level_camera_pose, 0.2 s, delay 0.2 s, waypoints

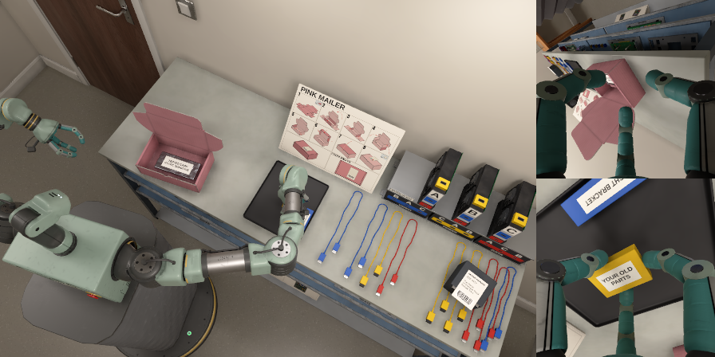R 78 1433 544, 0 100 0, -100 0 -3, 45, tips 0 -30 146, 24 14 145, -27 17 146. L -724 1333 729, 67 70 -25, -65 71 25, 50, tips 0 33 147, 28 -16 146, -28 -16 146. Base. Camera 1492, 0 91 41, 100 0 0
R520858386500600500400500497045t500500500i500500500m500500500 L319833432567570475435571525050t500500500i500500500m500500500 B500500500

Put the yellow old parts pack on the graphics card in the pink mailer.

R492846393500600500400500497029t500509497i493496497m510490496 L319833432567570475435571525049
